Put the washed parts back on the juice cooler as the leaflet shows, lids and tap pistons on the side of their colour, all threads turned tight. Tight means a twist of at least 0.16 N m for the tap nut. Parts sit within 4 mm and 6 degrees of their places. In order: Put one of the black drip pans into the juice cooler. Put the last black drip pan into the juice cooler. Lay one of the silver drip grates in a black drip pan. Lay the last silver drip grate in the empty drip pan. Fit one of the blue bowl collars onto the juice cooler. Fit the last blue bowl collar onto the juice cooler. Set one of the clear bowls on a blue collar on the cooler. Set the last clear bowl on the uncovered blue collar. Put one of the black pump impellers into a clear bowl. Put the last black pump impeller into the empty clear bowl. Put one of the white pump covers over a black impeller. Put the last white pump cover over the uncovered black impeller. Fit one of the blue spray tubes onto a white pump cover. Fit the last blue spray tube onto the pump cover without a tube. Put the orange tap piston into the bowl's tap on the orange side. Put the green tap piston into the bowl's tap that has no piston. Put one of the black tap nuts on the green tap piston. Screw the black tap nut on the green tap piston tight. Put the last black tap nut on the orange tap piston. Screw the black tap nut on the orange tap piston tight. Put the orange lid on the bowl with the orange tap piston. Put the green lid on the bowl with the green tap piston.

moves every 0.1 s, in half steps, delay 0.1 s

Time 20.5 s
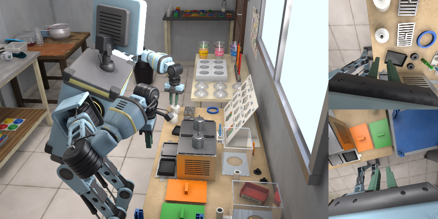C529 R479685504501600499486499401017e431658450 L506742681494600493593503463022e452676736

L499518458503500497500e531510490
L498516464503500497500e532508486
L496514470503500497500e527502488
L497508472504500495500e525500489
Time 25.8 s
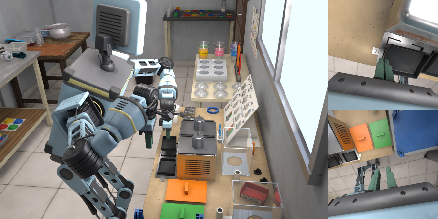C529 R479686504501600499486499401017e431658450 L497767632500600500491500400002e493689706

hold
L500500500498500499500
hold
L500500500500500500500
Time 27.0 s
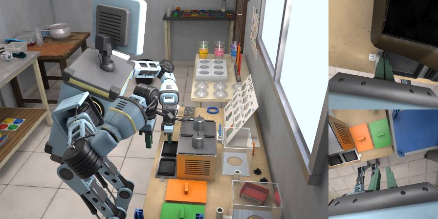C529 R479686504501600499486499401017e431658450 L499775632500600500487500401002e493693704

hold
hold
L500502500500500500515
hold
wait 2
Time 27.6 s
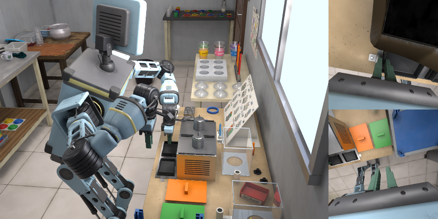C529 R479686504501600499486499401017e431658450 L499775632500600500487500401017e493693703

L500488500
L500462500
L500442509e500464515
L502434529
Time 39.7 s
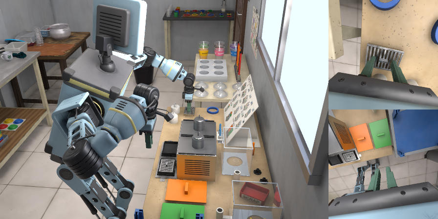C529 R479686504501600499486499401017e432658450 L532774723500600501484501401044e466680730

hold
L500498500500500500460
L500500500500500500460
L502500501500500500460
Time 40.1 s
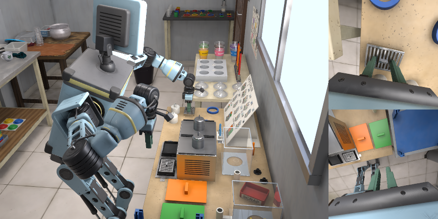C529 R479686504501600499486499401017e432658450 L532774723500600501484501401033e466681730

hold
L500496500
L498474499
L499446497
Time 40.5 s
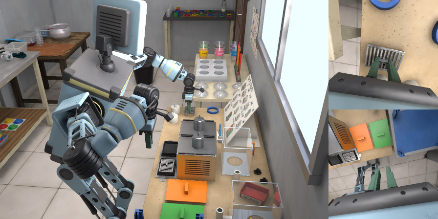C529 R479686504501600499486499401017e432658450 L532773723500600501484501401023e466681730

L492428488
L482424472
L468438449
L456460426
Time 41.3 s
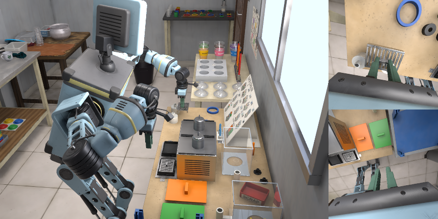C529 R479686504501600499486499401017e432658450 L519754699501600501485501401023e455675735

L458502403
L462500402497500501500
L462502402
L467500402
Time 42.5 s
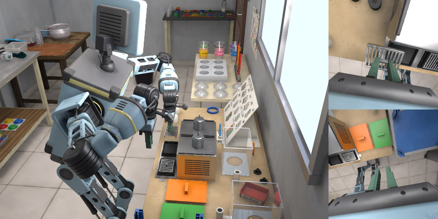C529 R479686504501600499486499401017e432658450 L500757633501600501486501401023e491683710

L493528422
L497530448
L499520473
hold
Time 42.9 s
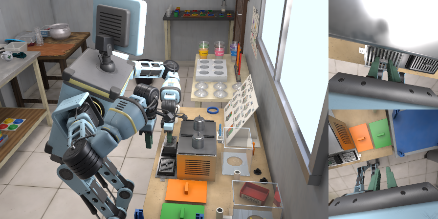C529 R479686504501600499486499401017e432658450 L499762618500600501487501401023e501689693

L500500500
hold
L499502502
L499514502
L499526502499500502500
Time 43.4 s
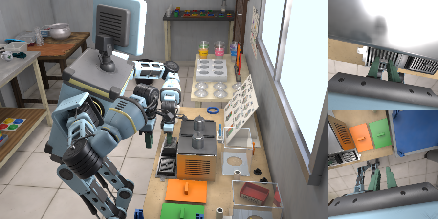C529 R479686504501600499486499401017e431658450 L499763618500600500487500401023e501690692

L499526502
L500522500
L500520500
L500522500
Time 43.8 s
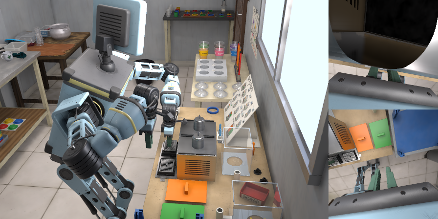C529 R479686504501600499486499401017e431658450 L499769618499600500487500401023e501693692

L500516500
L500508500
hold
L500502500
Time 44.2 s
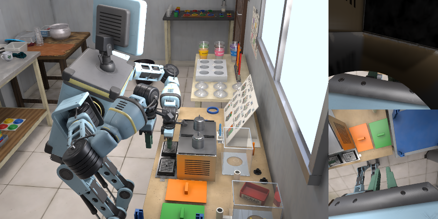C529 R479686504501600499486499401017e431658450 L499772618500600500487500401023e500695692

hold
hold
L500502500499500502515
hold
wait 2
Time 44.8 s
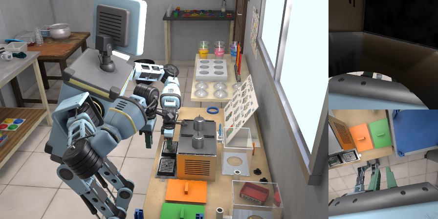C529 R479686504501600499486499401017e431658450 L498772618499600500487500401038e500695692

L500486500
L500460500e505474504
L502440514501500498540e502458521
L504436537501500498540
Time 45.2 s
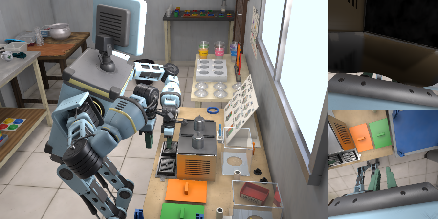C529 R479686504501600499486499401017e431658450 L499768618499600500487500401038e501693692

L505448563500500500540
L511464588499500502540
L521482601500500500528
L529496602
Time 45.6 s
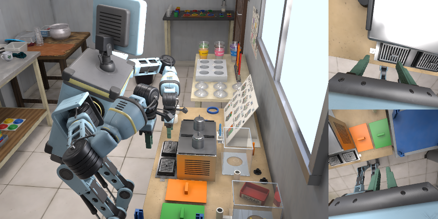C529 R479686504501600499486500401017e431658450 L500756631500600500487500401082e494684706

L537506599e435478568
L545514596e444478552
L554518590e455490537
L563520585e467496525
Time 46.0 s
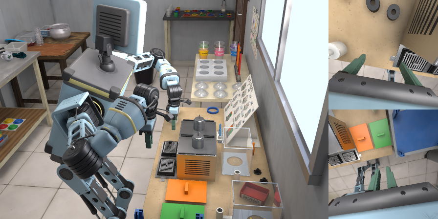C529 R479686504501600499486500401017e431658450 L508757653500600500486500401096e480679721

L569520576
L579518568
L585518560
L591520551
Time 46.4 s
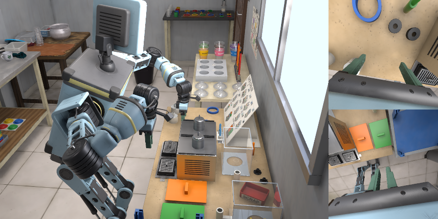C529 R479686504501600499486499401017e431658450 L523761671500600500487500401096e475679724

L597520543
L600520536501498498500e546510459
L591516527e545508457
L575512518
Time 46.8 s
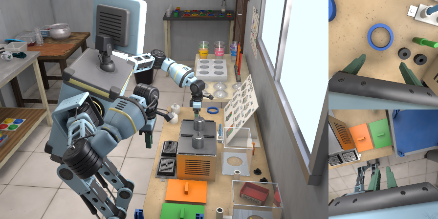C529 R479686504501600499486499401017e431658450 L544766681500600500487500401096e483682718

L548510510
L521504503
L504500500
hold
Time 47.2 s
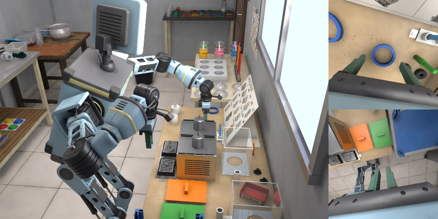C529 R479686504501600499486499401017e431658450 L555768684500600500487500401096e490684711

hold
L500524500
L500544500500502500500
L499546497
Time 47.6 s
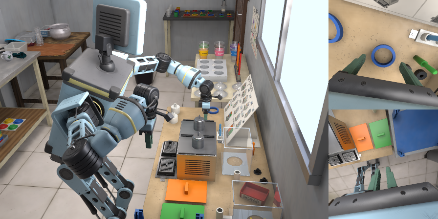C529 R479686504501600499486499401017e431658450 L555769684501600500487500401096e490685711

L500534500
L500522500
L500512500
hold
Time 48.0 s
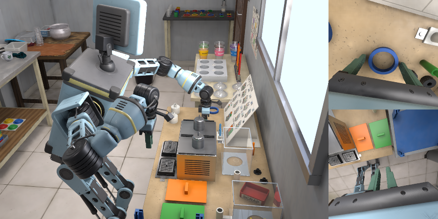C529 R479686504501600499486499401017e431658450 L555777684500600500486500401096e491689708

hold
L500500500500500500460
L500500500500500500460
L500500500500500500460
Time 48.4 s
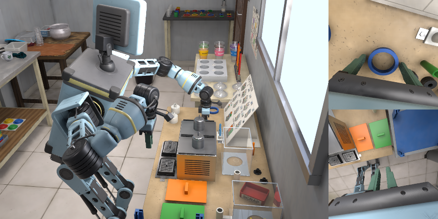C529 R479686504501600499486499401017e431658450 L555778684501600500486500401089e491689708

L500500500500500500460
L500496500500500500490
L500474500500500500490
L500446500500500500490e492468518
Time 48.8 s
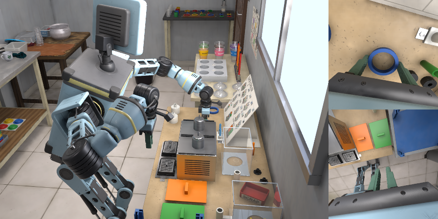C529 R479686504501600499486499401017e431658450 L555777684500600500486500401079e491689708

L499422497e490458522
L498412490e489458519
L493412471
L488420449
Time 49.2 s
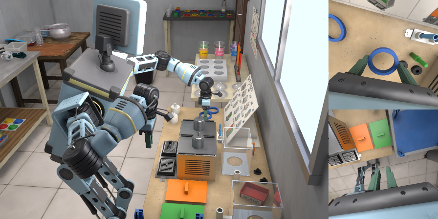C529 R479686504501600499486499401017e431658450 L555760682501600500487500401079e489681713

L484422436500500500500
L483420434
R500500500 L483420434e511466490
L483420434e516464483
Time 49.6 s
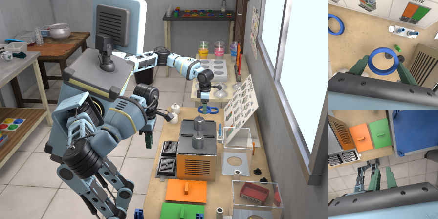C529 R479686504501600499486499401017e431658450 L551742668501600500487500401079e489675713

L485420434
L483422434
L483420434
L483420434
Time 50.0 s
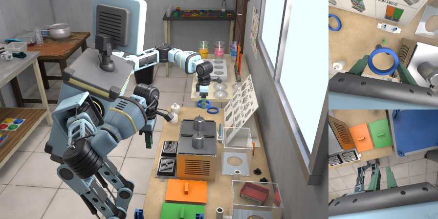C529 R479686504501600499486499401017e431658450 L548725654501600500487500401079e493668709

L485420434e522460464
L484424432e522456460
L482440422
L479460410
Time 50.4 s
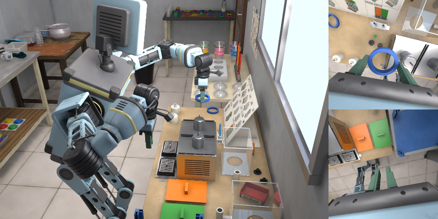C529 R479686504501600499486499401017e432658450 L544707638501600500487500401079e498659701

L477490404
L479514405
L481540424e524512450
L486560448e516522468
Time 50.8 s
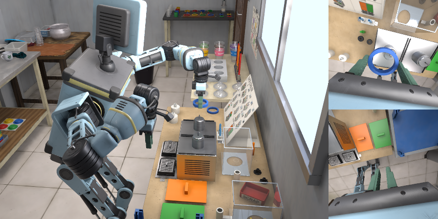C529 R479686504501600499486499401017e432658450 L540707618501600500487500401079e504657688

L493566475e509526484
L499556493
L500536500
hold
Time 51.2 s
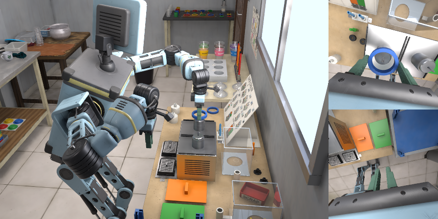C529 R479686504501600499486499401017e431658450 L538720613501600500487500401079e507663683

hold
hold
L499516502
L501532503499498502500
L502534501
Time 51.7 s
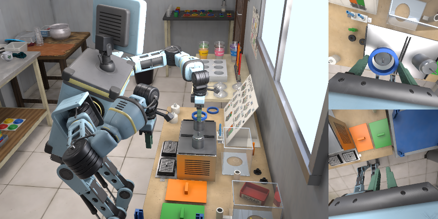C529 R479686504501600499486499401017e431658450 L538721613501600500487500401079e507663683

L500528500
L498538499
L500548500
L500546500
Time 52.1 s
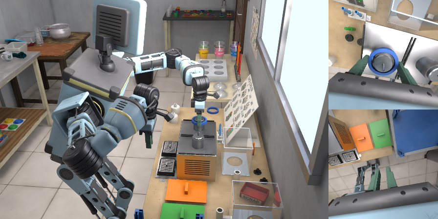C529 R479686504501600499486499401017e431658450 L538729613500600500487500401079e507668683

L500536500
L500524500e501504498
L500512500
L500504500
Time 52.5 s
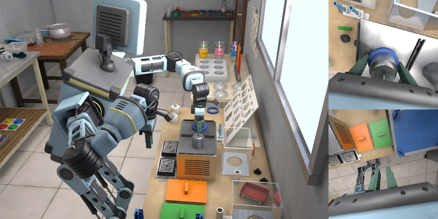C529 R479686504501600499486499401017e431658450 L538738613500600500487500401079e508671683

hold
hold
L500500500500500500513
hold
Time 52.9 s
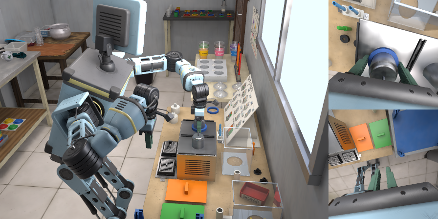C529 R479686504501600499486499401017e431658450 L538738613500600500487500401079e508671683

hold
hold
L500496500
L500478500
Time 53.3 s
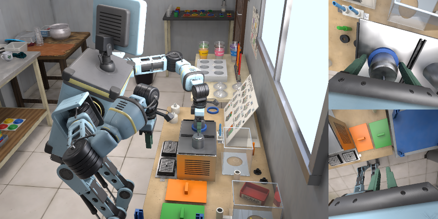C529 R479686504501600499486499401017e431658450 L538738613500600500487500401092e508671683

L500456500500500500504
L500434500
L500420500
L500428500
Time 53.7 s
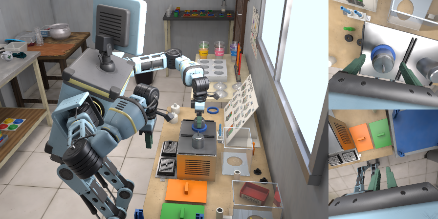C529 R479686504501600499486499401017e431658450 L538727613500600499487500401096e507667683

L500448500e498472499
L500472500e498480499
hold
hold
